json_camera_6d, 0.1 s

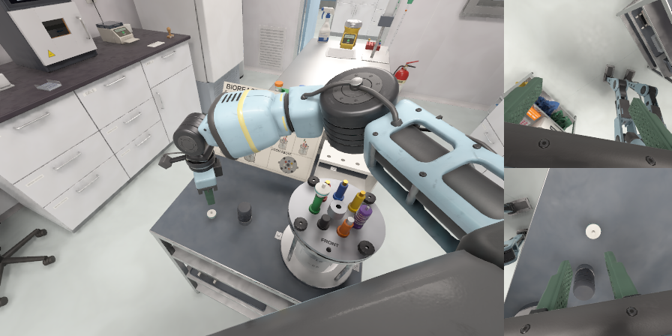R -122 73 591, 0 70 72, -30 -68 67, 42. L -457 141 186, 0 69 72, 96 -20 19, 110. Base. Head -16 46. Camera 618, 0 -69 -72
{"right": {"position": [-0.122, 0.073, 0.591], "rotation": [-0.955, 0.215, -0.205, -0.297, -0.682, 0.668], "gripper": 0.042}, "left": {"position": [-0.457, 0.141, 0.186], "rotation": [-0.272, -0.693, 0.668, 0.962, -0.196, 0.188], "gripper": 0.110}, "base": [0.000, 0.000, 0.000], "head": [-0.274, 0.803]}

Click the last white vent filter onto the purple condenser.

{"right": {"position": [-0.129, 0.100, 0.626], "rotation": [-0.999, 0.037, -0.032, -0.048, -0.720, 0.692], "gripper": 0.042}, "left": {"position": [-0.457, 0.141, 0.186], "rotation": [-0.272, -0.693, 0.668, 0.962, -0.197, 0.188], "gripper": 0.110}, "base": [0.000, 0.000, 0.000], "head": [-0.276, 0.803]}
